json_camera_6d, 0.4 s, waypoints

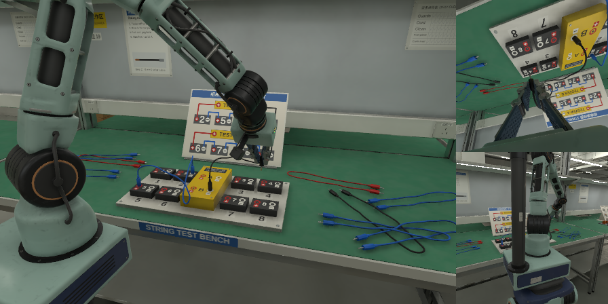R 92 16 823, 20 47 86, -95 -11 29, 12. Base. Camera 1357, -1 -93 -37
{"arm": {"position": [0.092, 0.016, 0.823], "rotation": [-0.232, 0.876, -0.423, -0.951, -0.114, 0.286], "gripper": 0.012}, "base": [0.000, 0.000, 0.000]}

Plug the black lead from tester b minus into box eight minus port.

{"arm": {"position": [0.126, 0.093, 0.837], "rotation": [-0.180, 0.913, -0.367, -0.963, -0.087, 0.255], "gripper": 0.001}, "base": [0.000, 0.000, 0.000]}
